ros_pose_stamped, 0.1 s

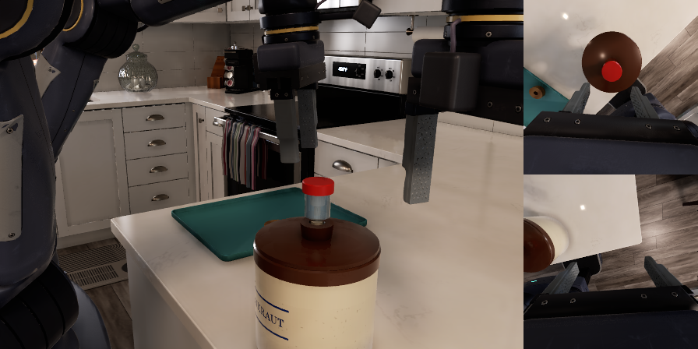R 389 -447 275, -1 0 -100, -8 -100 0, 110. L 403 -182 270, 7 -6 -100, -75 -66 -1, 67. Base. Camera 104 -675 400, 43 86 -28, 89 -45 0
right_pose: {position: {x: 0.3890, y: -0.4472, z: 0.2752}, orientation: {x: -0.999, y: 0.042, z: 0.003, w: 0.001}}
right_gripper: {position: 0.1100}
left_pose: {position: {x: 0.4030, y: -0.1817, z: 0.2705}, orientation: {x: 0.911, y: -0.410, z: 0.045, w: 0.013}}
left_gripper: {position: 0.0675}
base: {forward: 0.0000, left: 0.0000, turn_left: 0.000}

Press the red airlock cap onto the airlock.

right_pose: {position: {x: 0.3890, y: -0.4471, z: 0.2752}, orientation: {x: -0.999, y: 0.042, z: 0.003, w: 0.000}}
left_pose: {position: {x: 0.3808, y: -0.1565, z: 0.2835}, orientation: {x: 0.911, y: -0.411, z: 0.044, w: 0.012}}
left_gripper: {position: 0.0801}
base: {forward: 0.0000, left: -0.0001, turn_left: 0.000}
